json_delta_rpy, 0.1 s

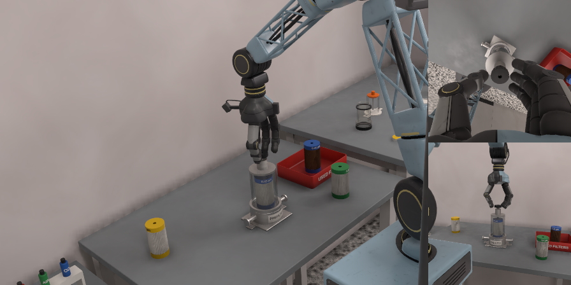R 646 -33 235, -2 0 -100, 49 -87 0, 47, tips 0 -36 176, 30 33 178, 0 34 178, -30 34 178. Camera -479 936 966, 74 -53 -42, -62 -78 -11

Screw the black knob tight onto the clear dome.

{"arm": {"rotation": {"roll": 0.1, "pitch": -0.2, "yaw": 9.4}, "grip": 0.30}}
